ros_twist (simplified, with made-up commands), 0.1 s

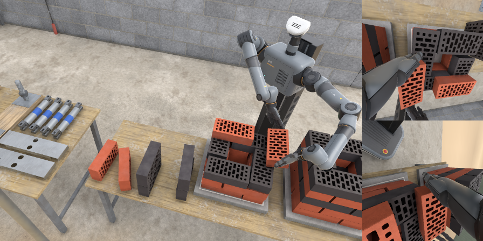R 369 197 315, 66 26 -71, -72 48 -49, 28, tips 58 103 74, 33 143 96, 6 152 102, -22 146 94. L 523 372 393, -15 -96 -24, -7 -23 97, 28, tips 58 -103 74, 33 -143 96, 6 -153 102, -22 -149 90. Base. Camera 1476 693 1455, -44 -53 -72, -80 60 5

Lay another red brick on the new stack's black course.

right_twist: {linear: {x: 0.024, y: -0.030, z: -0.009}, angular: {x: 0.00, y: 0.00, z: 0.00}}
right_gripper: {position: 0.028}
right_thumb: {thumb_x: 0.000, thumb_y: 0.000, thumb_z: 0.000}
right_index: {index_x: 0.000, index_y: 0.000, index_z: 0.000}
right_middle: {middle_x: 0.000, middle_y: 0.000, middle_z: 0.000}
right_ring: {ring_x: -0.001, ring_y: -0.016, ring_z: 0.005}
left_twist: {linear: {x: 0.025, y: -0.031, z: 0.002}, angular: {x: 0.00, y: 0.00, z: 0.00}}
left_gripper: {position: 0.028}
left_thumb: {thumb_x: 0.000, thumb_y: 0.000, thumb_z: 0.000}
left_index: {index_x: 0.000, index_y: 0.000, index_z: 0.000}
left_middle: {middle_x: 0.000, middle_y: 0.000, middle_z: 0.000}
left_ring: {ring_x: 0.000, ring_y: 0.000, ring_z: 0.000}
cmd_vel: {linear: {x: 0.000, y: 0.000}, angular: {z: 0.00}}
